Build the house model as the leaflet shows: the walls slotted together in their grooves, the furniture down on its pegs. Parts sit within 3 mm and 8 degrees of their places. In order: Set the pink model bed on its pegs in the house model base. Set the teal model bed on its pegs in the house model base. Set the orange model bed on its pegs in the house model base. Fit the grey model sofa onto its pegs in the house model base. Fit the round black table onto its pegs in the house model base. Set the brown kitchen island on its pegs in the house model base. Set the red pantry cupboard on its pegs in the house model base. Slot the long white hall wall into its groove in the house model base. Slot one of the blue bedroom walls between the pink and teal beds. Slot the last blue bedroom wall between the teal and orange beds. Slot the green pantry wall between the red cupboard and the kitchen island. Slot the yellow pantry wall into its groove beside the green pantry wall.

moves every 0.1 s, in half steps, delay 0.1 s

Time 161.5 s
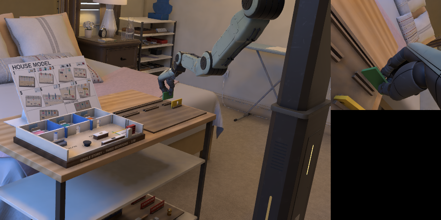C517 R525642794525591534419500559001t520547649i531567650m509567650r487551567e565575679

R494492482499496498500
R487484462500488500500
R478482441500480500500
R472484423500476500500
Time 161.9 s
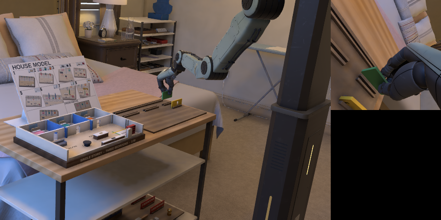C517 R523640788523591536416500554001t520547649i531567650m509567650r487551567e566579675

R467486410500472500500
R467488402500468500500
R465490399498468501500
R465492399498468501500
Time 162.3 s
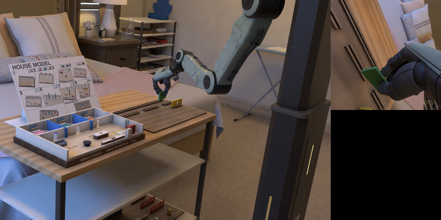C517 R515637768514590541406499534001t520547649i531567650m509567650r487551567e568591661

R465492399498466501500
R465492399498466501500
R463492400498466501500
R463492400498468501500
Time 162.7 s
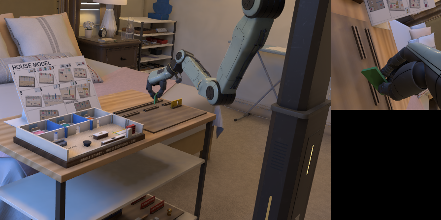C517 R507635746503590543400499509001t520547649i531567650m509567650r487551567e571598648

R463494400498468501500
R465494399498466501500
R465494399498466501500
R463496400498466501500
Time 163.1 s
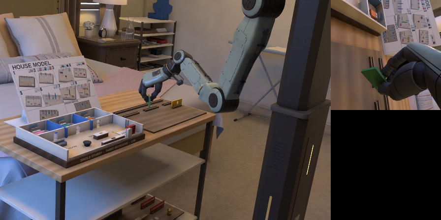C517 R499633723491590543401498484001t520547649i531567650m509567650r487551567e573603637

R463496400497466500500
R463494400497466500500
R463496400498466501500
R464496402498466501500
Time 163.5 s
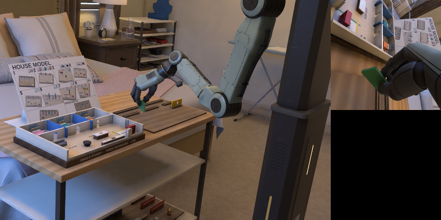C517 R490632701481590539408498460001t520547649i531567650m509567650r487551567e574605630

R463498400498468501500
R463498400498468501500
R463500400498466501500
R463502403498466501500
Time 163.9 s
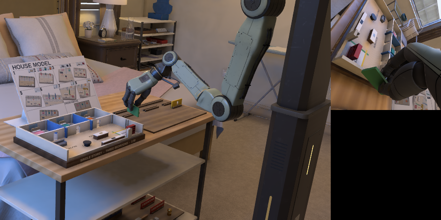C517 R482631679472590533421498439001t520547649i531567650m509567650r487551567e575606624

R464504405497468502500
R466506411496470501500
R473510430497476500500
R482514453498484501500
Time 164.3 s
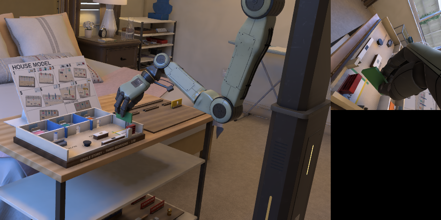C517 R474632659465590525437497422001t520547649i531567650m509567650r487551567e574606620

R492512476498490501500
hold
hold
R498506501
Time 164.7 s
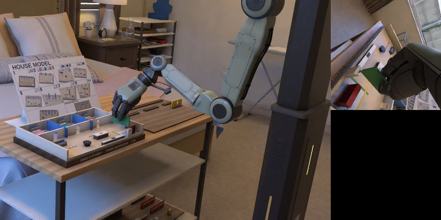C517 R473634654463590523442497419001t520547649i531567650m509567650r487551567e574606620

R497510500498500501500
R497510500
R500510500
R501510502
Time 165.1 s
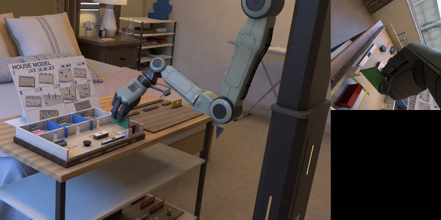C517 R472636654463590522442496419001t520547649i531567650m509567650r487551567e574606620

R501510502
R500508500
hold
hold
